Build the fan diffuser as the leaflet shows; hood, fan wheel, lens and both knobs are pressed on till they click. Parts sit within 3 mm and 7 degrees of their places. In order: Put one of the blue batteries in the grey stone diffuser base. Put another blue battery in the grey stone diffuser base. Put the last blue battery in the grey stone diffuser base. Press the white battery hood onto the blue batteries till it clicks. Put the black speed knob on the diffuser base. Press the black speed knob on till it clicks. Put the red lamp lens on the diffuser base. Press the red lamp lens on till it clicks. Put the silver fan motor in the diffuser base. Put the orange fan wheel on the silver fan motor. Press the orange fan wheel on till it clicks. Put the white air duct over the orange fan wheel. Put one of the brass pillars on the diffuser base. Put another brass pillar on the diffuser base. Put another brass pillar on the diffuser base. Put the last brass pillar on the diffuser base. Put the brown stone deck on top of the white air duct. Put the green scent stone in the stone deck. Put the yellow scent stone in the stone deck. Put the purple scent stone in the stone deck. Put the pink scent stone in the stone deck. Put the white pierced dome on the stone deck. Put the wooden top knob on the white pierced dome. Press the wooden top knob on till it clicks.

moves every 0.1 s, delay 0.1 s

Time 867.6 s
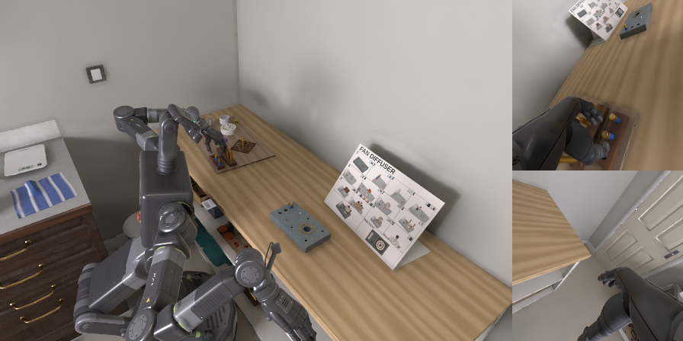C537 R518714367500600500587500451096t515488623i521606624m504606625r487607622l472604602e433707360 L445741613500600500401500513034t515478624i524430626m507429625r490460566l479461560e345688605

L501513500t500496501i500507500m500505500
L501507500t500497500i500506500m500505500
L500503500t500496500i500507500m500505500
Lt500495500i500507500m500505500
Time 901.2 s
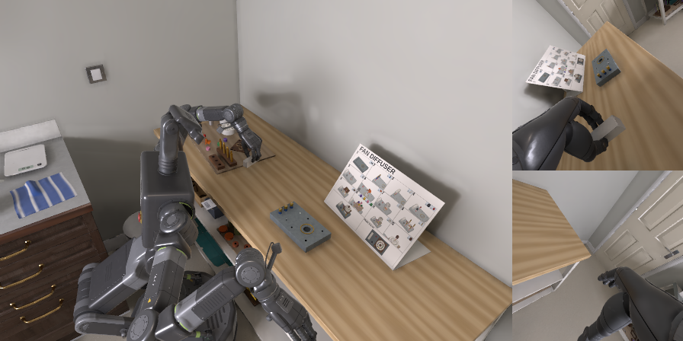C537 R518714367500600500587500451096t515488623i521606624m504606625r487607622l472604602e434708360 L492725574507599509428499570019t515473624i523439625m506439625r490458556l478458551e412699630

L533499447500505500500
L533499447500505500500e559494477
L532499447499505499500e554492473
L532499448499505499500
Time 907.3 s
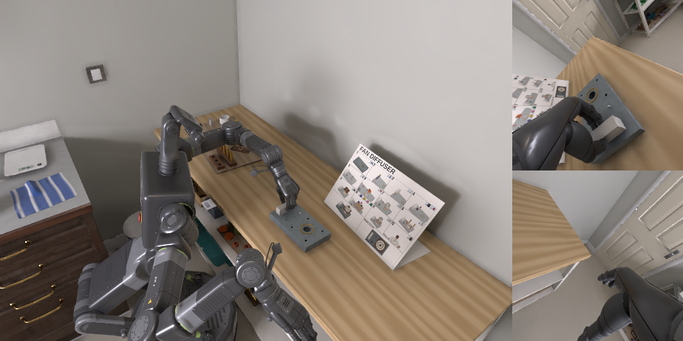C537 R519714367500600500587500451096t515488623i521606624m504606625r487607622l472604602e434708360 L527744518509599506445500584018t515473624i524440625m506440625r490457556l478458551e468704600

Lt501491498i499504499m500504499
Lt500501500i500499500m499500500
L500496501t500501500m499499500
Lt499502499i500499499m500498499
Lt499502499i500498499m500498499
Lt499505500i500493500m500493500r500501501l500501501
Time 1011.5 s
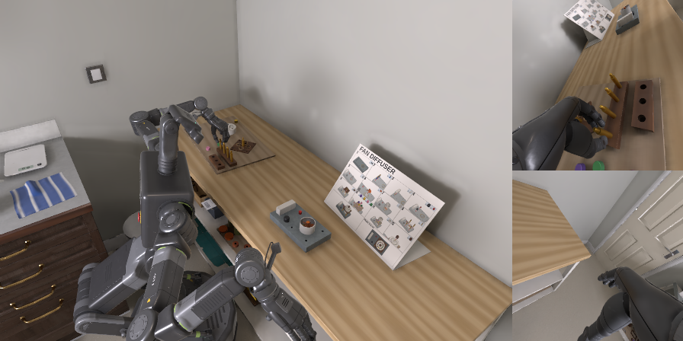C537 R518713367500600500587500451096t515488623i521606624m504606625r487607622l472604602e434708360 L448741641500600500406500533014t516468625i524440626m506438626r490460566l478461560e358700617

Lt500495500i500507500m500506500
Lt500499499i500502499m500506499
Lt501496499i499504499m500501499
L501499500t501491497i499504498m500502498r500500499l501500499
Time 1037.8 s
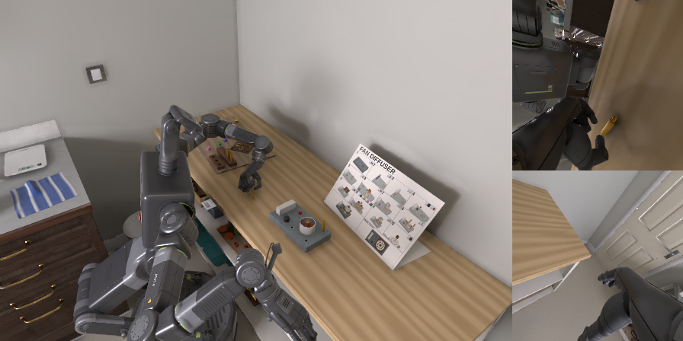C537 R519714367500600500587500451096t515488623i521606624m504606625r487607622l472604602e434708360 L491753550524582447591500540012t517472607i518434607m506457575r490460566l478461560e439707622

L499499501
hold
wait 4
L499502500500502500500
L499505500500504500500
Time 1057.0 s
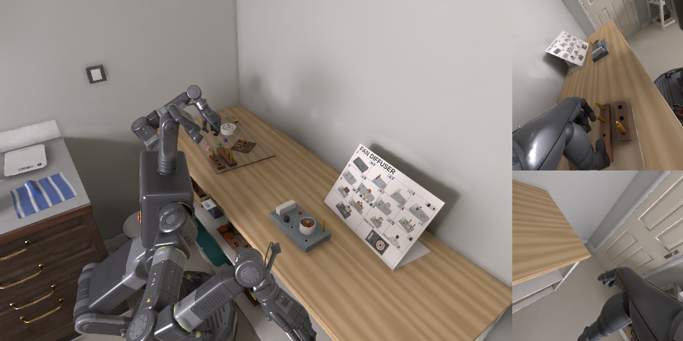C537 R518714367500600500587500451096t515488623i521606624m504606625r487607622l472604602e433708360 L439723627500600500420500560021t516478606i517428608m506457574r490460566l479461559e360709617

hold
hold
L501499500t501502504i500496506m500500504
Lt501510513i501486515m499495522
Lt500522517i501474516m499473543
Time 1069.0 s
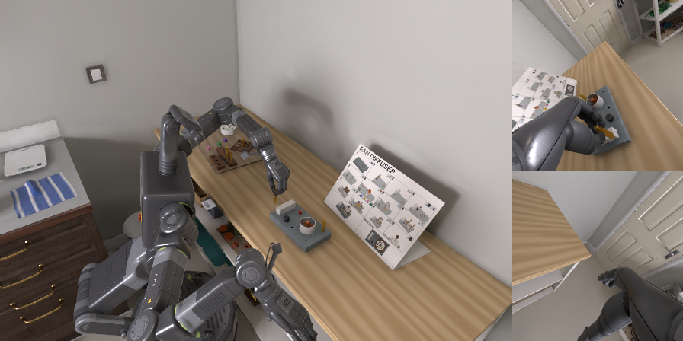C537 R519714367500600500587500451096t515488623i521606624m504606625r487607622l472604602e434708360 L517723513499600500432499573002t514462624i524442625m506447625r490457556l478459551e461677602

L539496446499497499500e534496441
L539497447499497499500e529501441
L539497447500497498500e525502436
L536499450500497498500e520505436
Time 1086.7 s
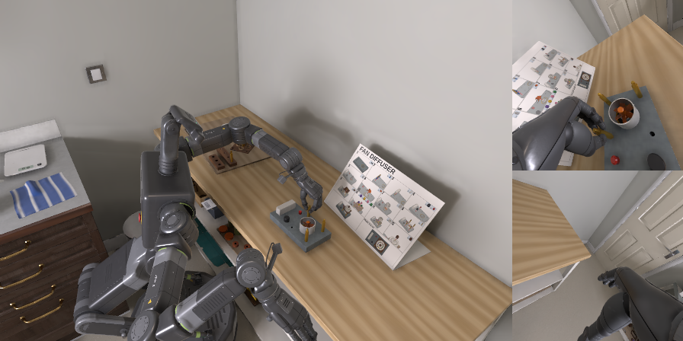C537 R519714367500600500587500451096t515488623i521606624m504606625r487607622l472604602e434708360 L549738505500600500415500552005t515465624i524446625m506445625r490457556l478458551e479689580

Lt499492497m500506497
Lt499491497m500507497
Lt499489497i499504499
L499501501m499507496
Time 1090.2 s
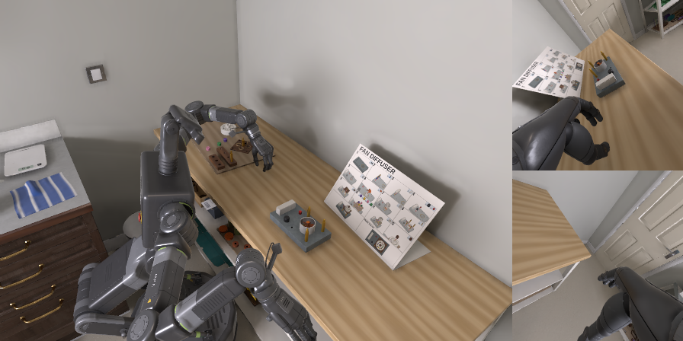C537 R519714367500600500587500451096t515488623i521606624m504606625r487607622l472604602e434708360 L499727567501600500429501571038t515480624i524427625m506427625r490460566l479461559e421694628

L462499549500506501500
L462500549500506501500
L462500549500506501500
L462500549500505501500
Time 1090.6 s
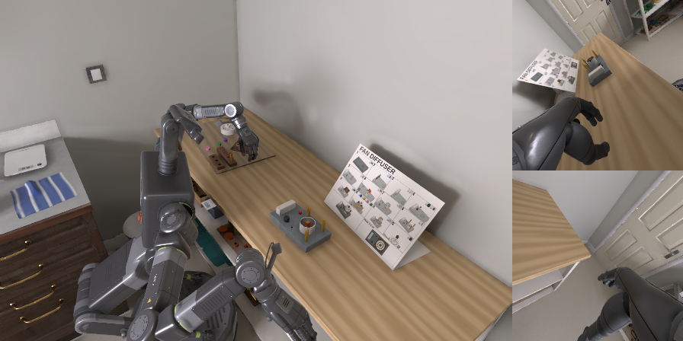C537 R518714367500600500587500451096t515488623i521606624m504606625r487607622l472604602e434708360 L483727587501600500436501577038t515480624i524427625m506427625r490460566l479461559e399698630

L463499548500505500500
L466500544500505500500
L476506532501504501500
L487512517
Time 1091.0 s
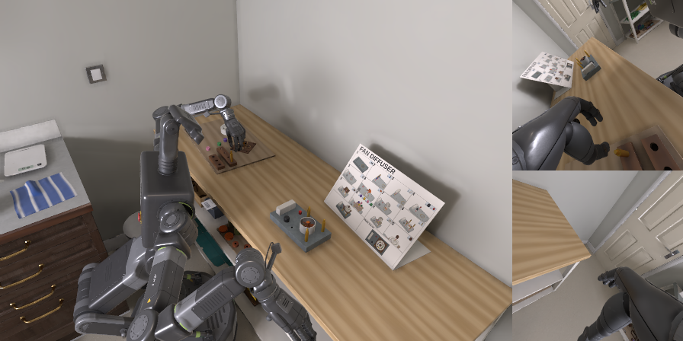C537 R518714367500600500587500451096t515488623i521606624m504606625r487607622l472604602e434708360 L467727607501600499442501581038t515480624i524427625m506427625r490460566l479461559e382700628

L495510507
hold
hold
L501500500
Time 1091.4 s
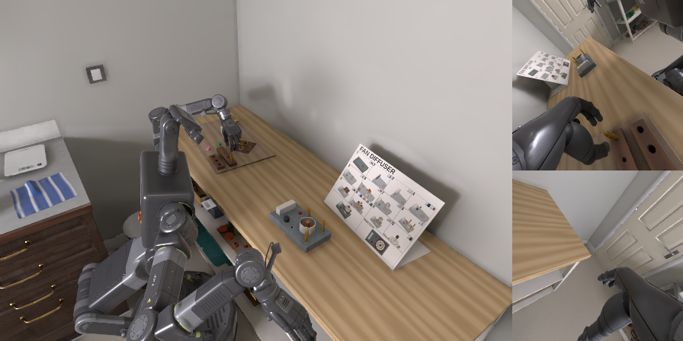C537 R518714367500600500587500451096t515488623i521606624m504606625r487607622l472604602e434708360 L463730611500600500443500582038t515480624i524427625m506427625r490460566l479461559e379701627

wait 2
L501500500
L502501500
hold
L501500500
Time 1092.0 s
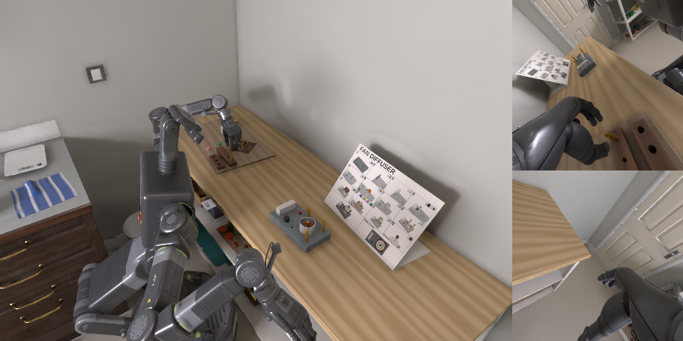C537 R518714367500600500587500451096t515488623i521606624m504606625r487607622l472604602e434708360 L464731611500600500443500582038t515480624i524427625m506427625r490460566l479461559e379701627

hold
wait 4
L501512500t500495500i500504500m500504500
L501524500
L500525501t500495500i500504500m500504500
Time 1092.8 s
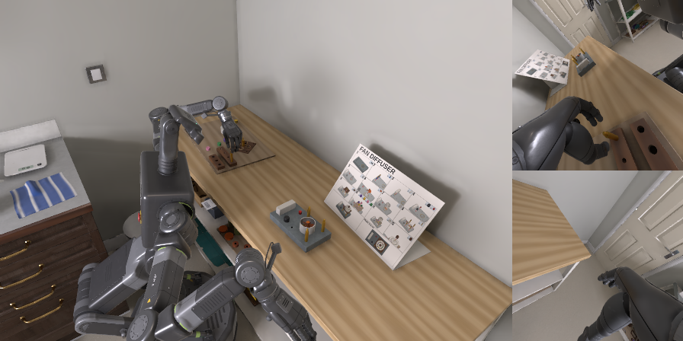C537 R518714367500600500587500451096t515488623i521606624m504606625r487607622l472604602e434708360 L464734611500600500443499582034t515478624i524429625m506429625r490460566l479461559e379701627

L500519501t500495500i500504500m500504500
L500510500t500496500i500504500m500504500
L500503500t500496500i500504500m500504500
Lt500496500i500504500m500504500
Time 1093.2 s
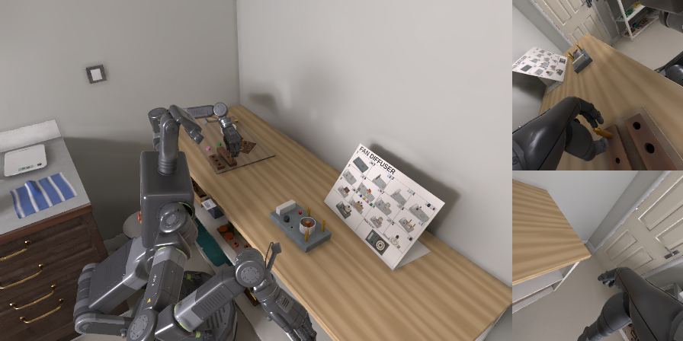C537 R518714367500600500587500451096t515488623i521606624m504606625r487607622l472604602e434708360 L464741611500600500443500582023t515472624i524434625m506434625r490460566l479461559e378701626

Lt500496500i500504500m500504500
Lt500496500i500504500m500504500
Lt500496500i500504500m500504500
Lt500495500i500505500m500504500
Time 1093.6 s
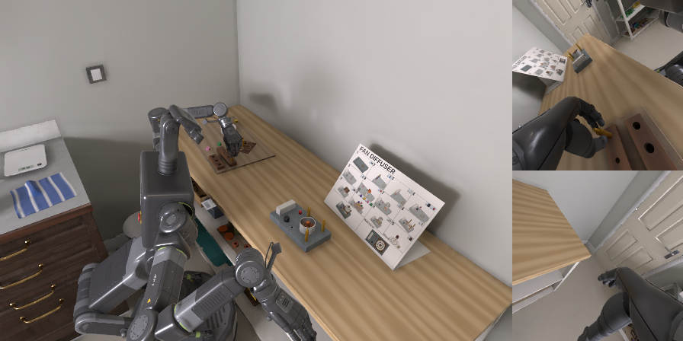C537 R518714367500600500587500451096t515488623i521606624m504606625r487607622l472604602e434708360 L464741611500600500443500582014t515467624i524438625m506439625r490460566l479461559e378701626

Lt500495500i500505500m500504500
Lt500495500i500505500m500504500
Lt500500499i500505500m500499500
Lt500496498i499501499m500501499
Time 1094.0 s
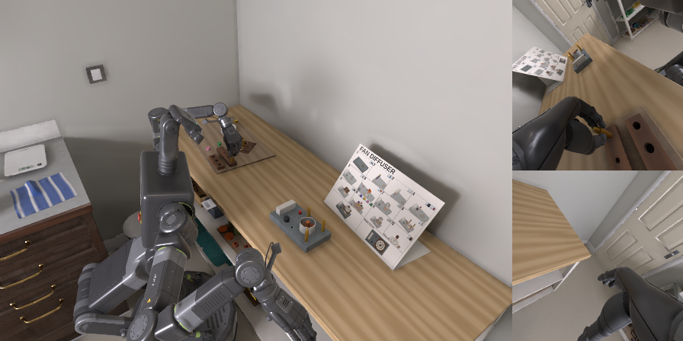C537 R518714367500600500587500451096t515488623i521606624m504606625r487607622l472604602e434708360 L464741611500600500443500582006t515464625i524443626m506443625r490460566l479461559e378701626

L500498500t501491497i499502499m500503499r500500498l500499499
L500495500t501488496i499502498m500504498r500500497l501500497
L501491500t501492498
L501489500i499504498r500500497l501500497
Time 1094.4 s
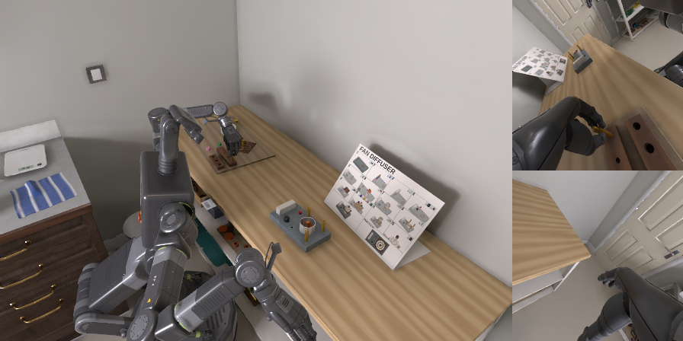C537 R518714367500600500587500451096t515488623i521606624m504606625r487607622l472604602e434708360 L464740611500600500443500582005t515462624i524443625m506442625r490460564l479461557e378701626

L502486498r500500497
L507483488499500500500t501492498i499505499l500500498
L515481474t501490497m500505498r500500497l500500498
L524485459i499505498l500500498
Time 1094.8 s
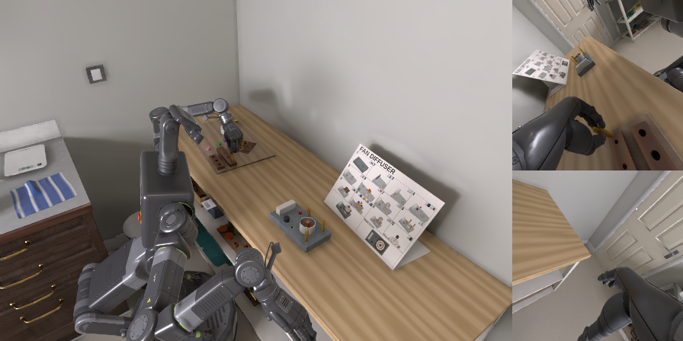C537 R518714367500600500587500451096t515488623i521606624m504606625r487607622l472604602e434708360 L466733607500600500443500582005t515463624i524443625m506442625r490460561l479461555e379700627

L530491449r500499497l500499498
L532494444m499505498r500499497l500499498e542494507
L531495443e545490505
L531494444
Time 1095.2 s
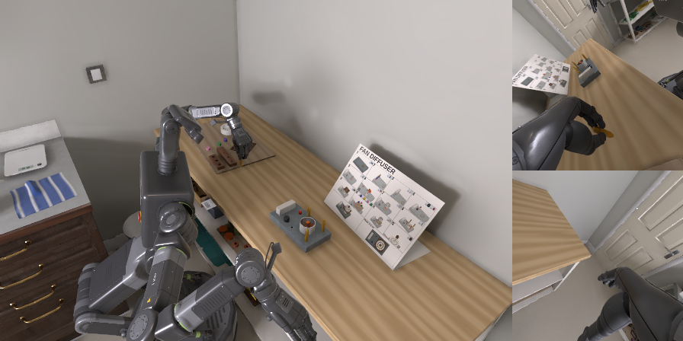C537 R518713367500600500587500451096t515488623i521606624m504606625r487607622l472604602e433708360 L479729586500600500443500582005t515462624i524443625m506442625r490459558l479460552e394699630

L531495445r499499499l500499499
L532494444
L532495444e560487487
L531495444r500498499l500499500e559485482
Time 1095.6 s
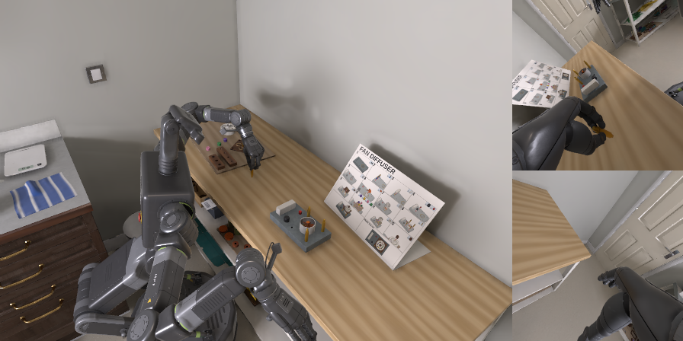C537 R519714367500600500587500451096t515488623i521606624m504606625r487607622l472604602e434708360 L492727562500600500443500582004t515462624i524444625m506442625r490458557l478459551e417695629

L531494444e558485477
L531494445e556486472
L532494445e554486467
L531494445e551487462
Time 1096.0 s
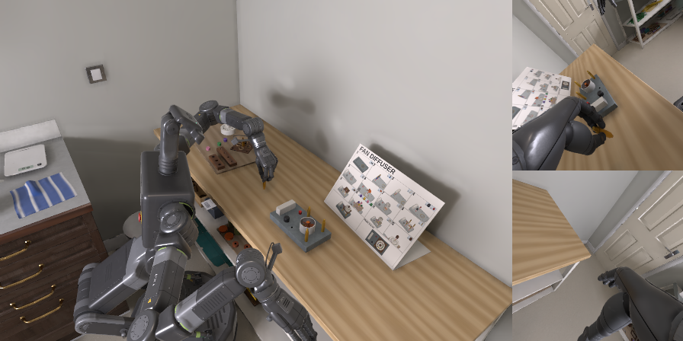C537 R519714367500600500587500451096t515488623i521606624m504606625r487607622l472604602e434708360 L506725538499600500443500582004t515462624i524444625m506442625r490457556l478458551e442689620

L531495444e549489457
L532494445500500499500e545489453
L531494446e540491451
L531494446e536493448
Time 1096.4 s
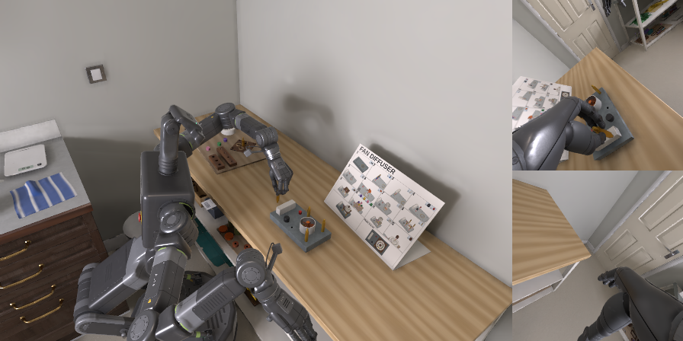C537 R519714367500600500587500451096t515488623i521606624m504606625r487607622l472604602e434708360 L519724514499600500443499582004t515462624i524444625m506442625r490457556l478458551e463684602

L529496449e530495449
L522509462
L515520476
L507527491
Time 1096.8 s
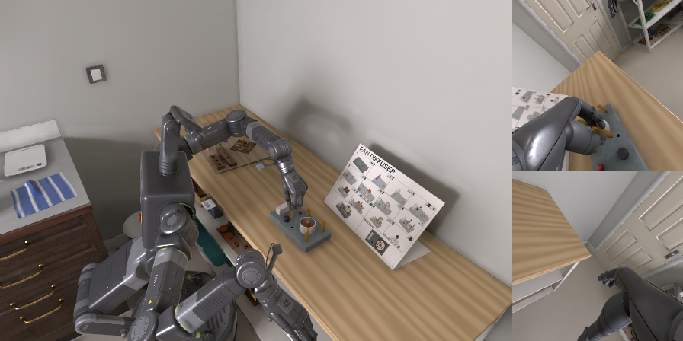C537 R519714367500600500587500451096t515488623i521606624m504606625r487607622l472604602e434708360 L530725494499600500443499582004t515462624i524444625m506442625r490457556l478458551e476682582

L501525499
L499516502
hold
hold
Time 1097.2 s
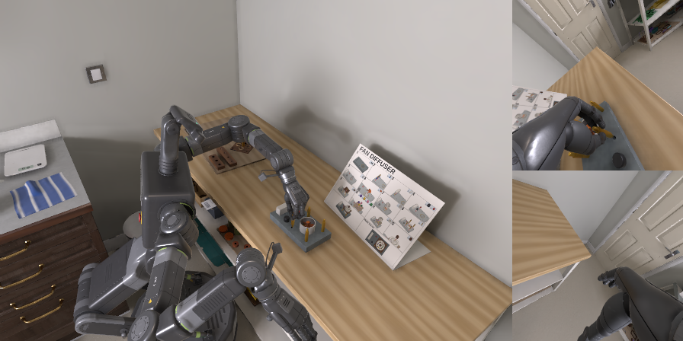C537 R519714367500600500587500451096t515488623i521606624m504606625r487607622l472604602e434708360 L532734493500600500443500582004t515462624i524444625m506442625r490457556l478458551e478688580

hold
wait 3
L498497501
hold
L498498501
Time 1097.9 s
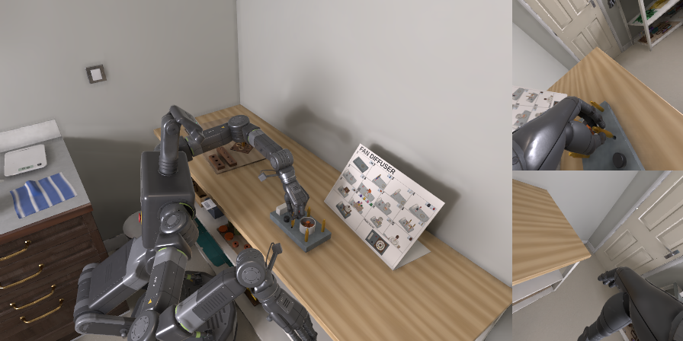C537 R519714367500600500587500451096t515488623i521606624m504606625r487607622l472604602e434708360 L532734493500600500443500582004t515462624i524444625m506442625r490457556l478458551e478688580

hold
hold
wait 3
L499501502
L498503502
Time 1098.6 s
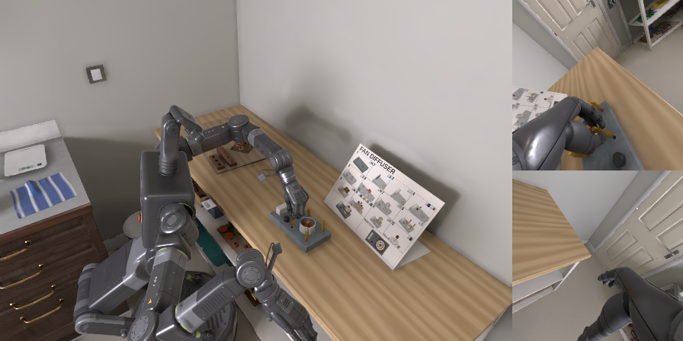C537 R519714367500600500587500451096t515488623i521606624m504606625r487607622l472604602e434708360 L531734493500600500443500582004t515462624i524444625m506442625r490457556l478458551e478688581

L498503502
L499502501
L499502501
L499501500
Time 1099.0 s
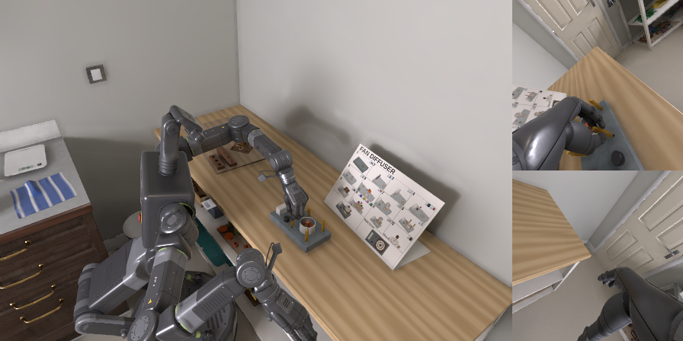C537 R519714367500600500587500451096t515488623i521606624m504606625r487607622l472604602e434708360 L531736494500600500443500582004t515462624i524444625m506442625r490457556l478458551e478688581

L499501500
L498501501499500499500
L498502501499500498500t500491497m500506498e499497501
L498502502e499497501
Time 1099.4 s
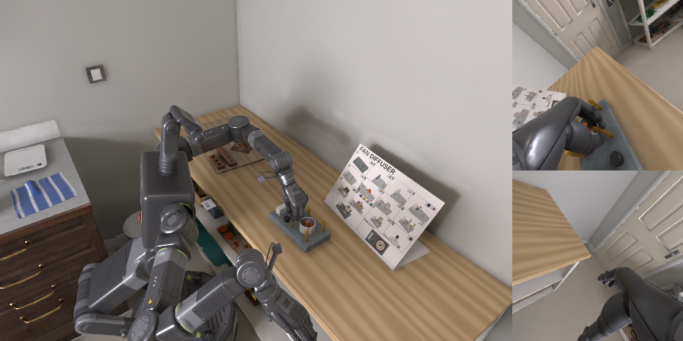C537 R519714367500600500587500451096t515488623i521606624m504606625r487607622l472604602e434708360 L531737493501600499443501582004t515462624i524444625m506442625r490457556l478458551e478689581

L498500501
hold
hold
L499501501
L499504501
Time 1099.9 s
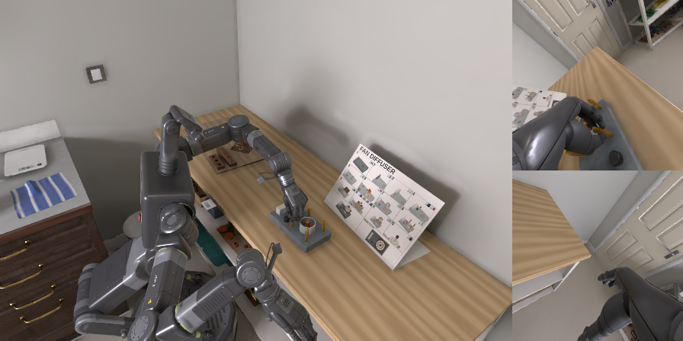C537 R519714367500600500587500451096t515488623i521606624m504606625r487607622l472604602e434708360 L531738494502600499443502582004t515462624i524444625m506443625r490457556l478458551e477688582

L499505501
L499503500
L499501500
hold
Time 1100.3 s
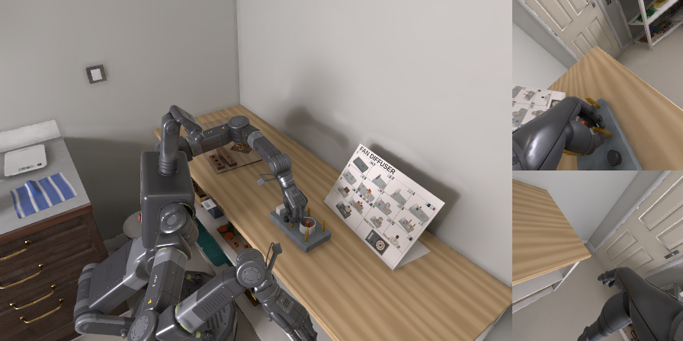C537 R519714367500600500587500451096t515488623i521606624m504606625r487607622l472604602e434708360 L531740494502600499443502582004t515462624i524444625m506443625r490457556l478458551e478690582

hold
L499499501t500495499i499502500m500503499
Lt500499500i500500501m500500501
Lt500501500i500499500m500499500
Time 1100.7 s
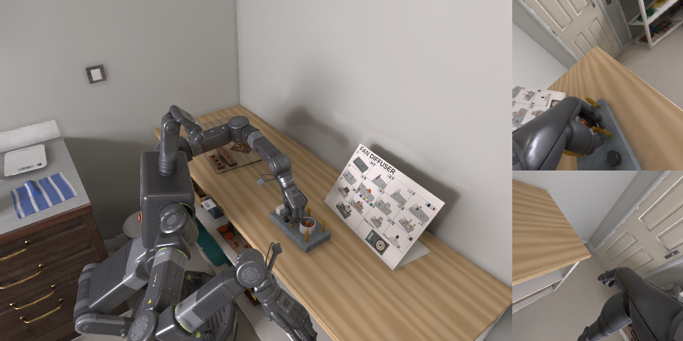C537 R519714367500600500587500451096t515488623i521606624m504606625r487607622l472604602e434708360 L531740494502600499443502582005t515463624i524443625m506443625r490457556l478458551e478690582

L499499501t500501500i500498500m500498500
Lt500502499i500498499m500498499
Lt500503500i500497500m500497500
L499497501t500509500i500491500m500491500r500502503l501502502
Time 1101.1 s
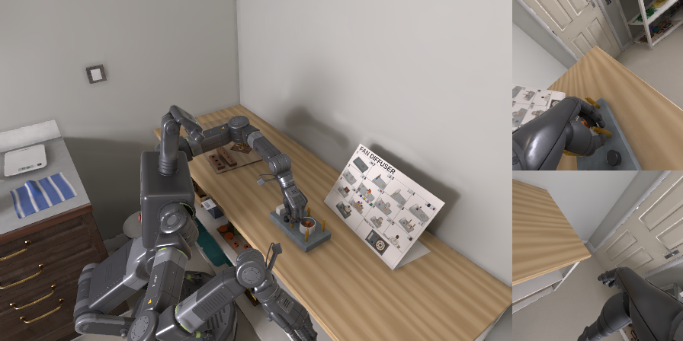C537 R519714367500600500587500451096t515488623i521606624m504606625r487607622l472604602e434708360 L531740494502600499443502582009t515465624i524441625m506441625r490457556l478458551e478690582

L499494501t500514500i500486500m500487500r500501503l500501503
L499487500500500501500i500489500r500502506l501502506
L499481502t500507500r500501504l500500504
L496474508501499501500l500500502
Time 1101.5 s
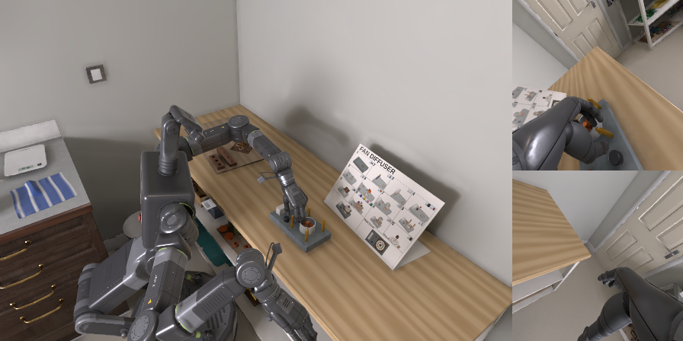C537 R519714367500600500587500451096t515488623i521606624m504606625r487607622l472604602e434708360 L531736494501600499443501582035t515478624i524428625m506428625r490459561l478460555e477689582

L492471519501497501500r500500502l500500502
L487480537500494500500r500500502e482487529
L482493554500492500500r500500502e472492544
L479500561500491500500r500500502l501500501e466499549
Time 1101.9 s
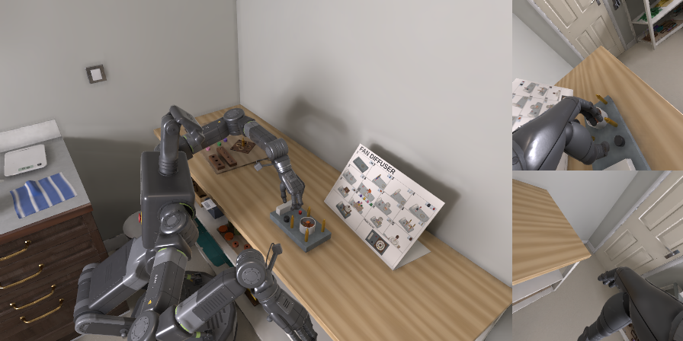C537 R519714367500600500587500451096t515488623i521606624m504606625r487607622l472604602e434708360 L527728505500600500438500579037t515479624i524428625m506427625r490459564l478460558e473684588

L479500561500491500500r500500502e463502546
L480501559500491501500e460504543
L480501559500491501500r500501501l500501501e458506539
L480502560500492500500e454506536
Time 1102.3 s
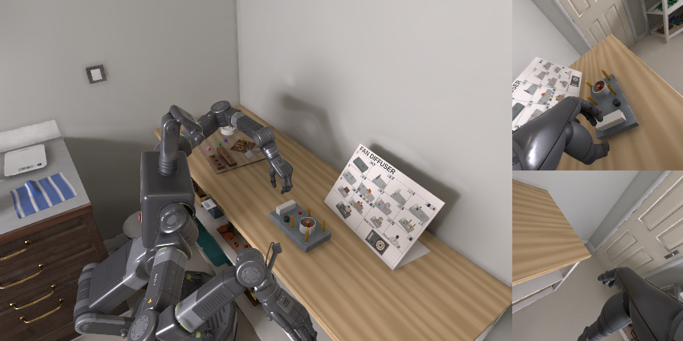C537 R519714367500600500587500451096t515488623i521606624m504606625r487607622l472604602e434708360 L519728530500600499428501570037t515479624i524428625m506427625r490459565l479460559e457684608

L479501561500492500500
L479501560500491501500
L479502560501491501500
L480501559501491500500
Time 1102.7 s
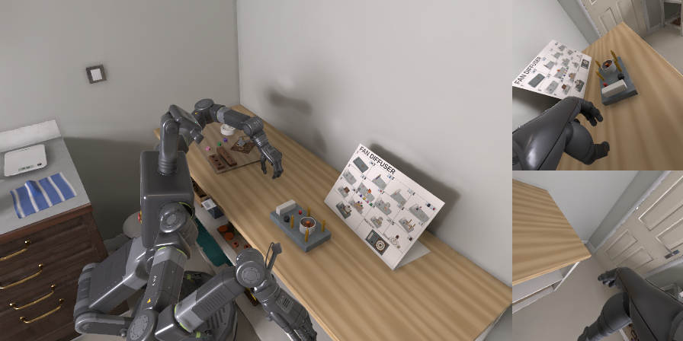C537 R519714367500600500587500451096t515488623i521606624m504606625r487607622l472604602e433708360 L510729556500600499420501560037t515479624i524428625m506427625r490460566l478461559e436688623

L480500561500491500500
L480501561500491501500e453508511
L480501561500491501500e453507508
L481501559500491500500
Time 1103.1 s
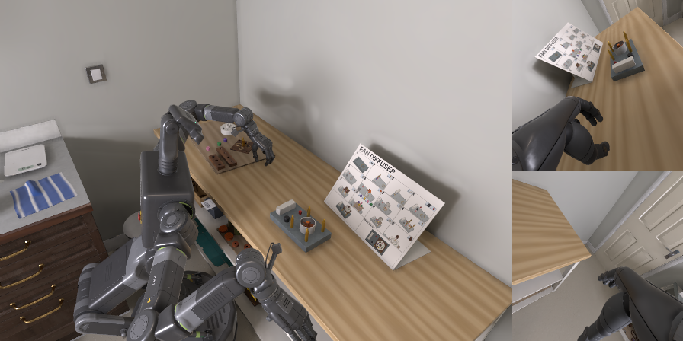C537 R518714367500600500587500451096t515488623i521606624m504606625r487607622l472604602e433708360 L501730581500600500413500549037t515479624i524428625m506427625r490460566l478461559e415693629

L480501561501491500500
L480501560501491500500
L481501560500491500500
L481502561500491501500
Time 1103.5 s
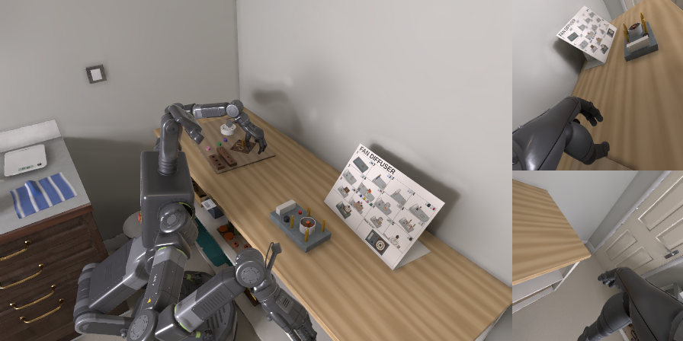C537 R518714367500600500587500451096t515488623i521606624m504606625r487607622l472604602e434708360 L493730606501600500407501536037t515479624i524428625m506427625r490460566l478461559e398697630

L481501560500491501500
L480501560501491500500
L481501559501491500500
L481502558500491500500
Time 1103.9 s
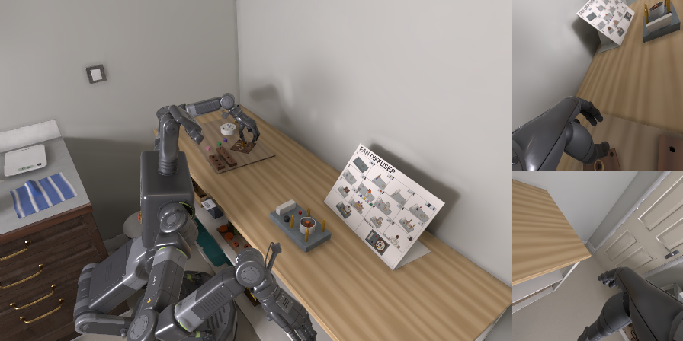C537 R518714367500600500587500451096t515488623i521606624m504606625r487607622l472604602e434708360 L484731632500600500403500524037t515479624i524428625m506427625r490460566l478461559e388700629

L483503554500492500500
L487508540501494500500
L493512521501497501500
L498510508
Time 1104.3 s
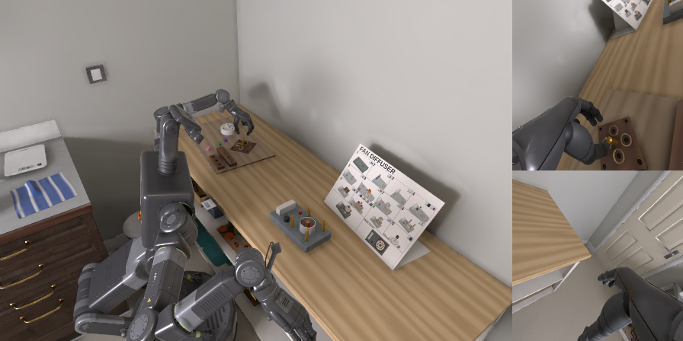C537 R518714367500600500587500451096t515488623i521606624m504606625r487607622l472604602e434708360 L477734651500600500401501514037t515479624i524428625m506427625r490460566l478461559e385700628

hold
hold
hold
L500499500
